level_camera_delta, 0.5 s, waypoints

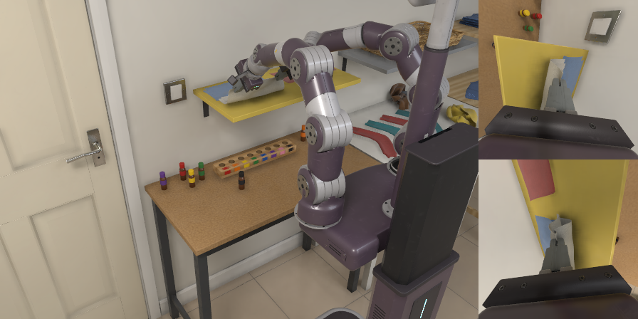R 138 606 1492, -39 71 59, 39 71 -59, 2. L -15 608 1396, -39 71 58, -39 -70 60, 2. Base. Camera 1027, -1 54 84, 100 2 0

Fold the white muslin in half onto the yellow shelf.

R510518484501500501498 L511518483501500501498 B500500500
